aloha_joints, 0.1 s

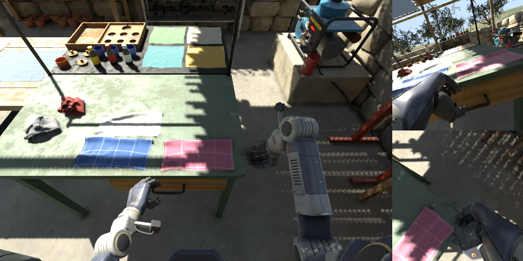R joints 38 21 -36 96 24 -101 94, 470 -185 887, 12 74 -66, 13 -67 -73, 23, tips 15 28 124, 21 66 125, 4 66 125, -12 66 122, -27 68 109. L joints -10 -35 3 103 37 -8 -13, 362 140 799, 38 -33 -86, -92 -14 -35, 34, tips 15 -22 124, 21 -71 125, 4 -71 125, -13 -72 121, -27 -74 109. Torso joints 640. Base. Head 0 52. Camera 107 0 1495, 62 0 -79, 0 -100 0
[-0.179, -0.611, 0.056, 1.796, 0.650, -0.135, -0.228, 0.35, 0.015, -0.022, 0.124, 0.021, -0.071, 0.125, 0.004, -0.071, 0.125, -0.013, -0.072, 0.121, -0.027, -0.074, 0.109, 0.661, 0.360, -0.636, 1.669, 0.418, -1.769, 1.642, 0.24, 0.015, 0.028, 0.124, 0.021, 0.066, 0.125, 0.004, 0.066, 0.125, -0.012, 0.066, 0.122, -0.027, 0.068, 0.109, 0.640, 0.000, 0.000, 0.000, 0.000, 0.907]

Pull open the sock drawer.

[-0.428, -0.615, 0.135, 1.696, 0.701, 0.057, -0.237, 0.35, 0.015, -0.022, 0.124, 0.021, -0.071, 0.125, 0.004, -0.071, 0.125, -0.013, -0.072, 0.121, -0.027, -0.074, 0.109, 0.661, 0.360, -0.636, 1.670, 0.418, -1.769, 1.642, 0.23, 0.015, 0.028, 0.124, 0.021, 0.066, 0.126, 0.004, 0.066, 0.125, -0.012, 0.066, 0.122, -0.028, 0.068, 0.110, 0.640, 0.000, 0.000, 0.000, 0.000, 0.906]
